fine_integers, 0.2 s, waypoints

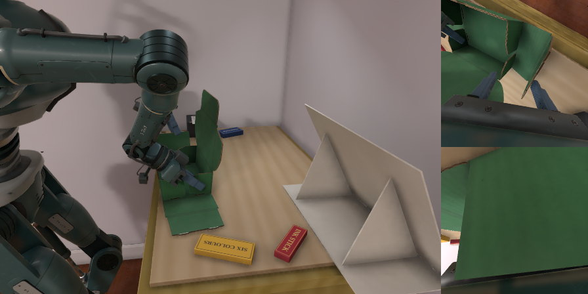R 448 -72 828, 74 -3 -68, 4 100 0, 2. L 418 188 899, 34 -37 -86, -2 91 -40, 73. Base. Camera 321 -760 1237, 24 89 -39, 96 -27 0
44821,-7245,82815,483,23117,-256,177,41789,18813,89861,-1293,27449,-5729,7284,0,0,0

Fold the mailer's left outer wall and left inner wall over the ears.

44830,-7243,81806,613,22868,-9,0,41921,18073,89056,-1049,28103,-5615,10809,-44,32,0
